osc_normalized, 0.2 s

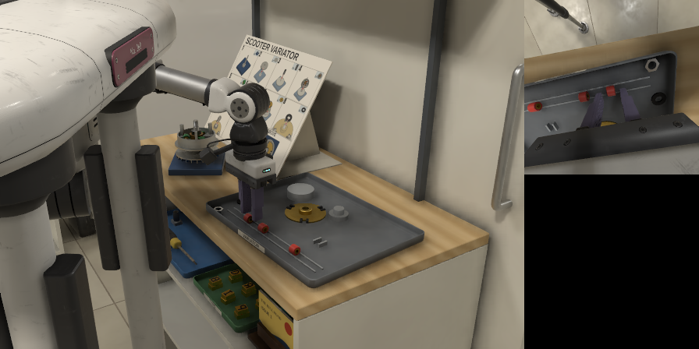R 481 -274 29, 0 -1 -100, 78 63 -1, 30. Base. Camera -541 -380 558, 91 8 -40, 8 -100 -1

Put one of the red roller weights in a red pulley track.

[0.000, 0.000, 0.000, 0.000, 0.000, 0.000, 0.87, 0.000, 0.000, 0.000]
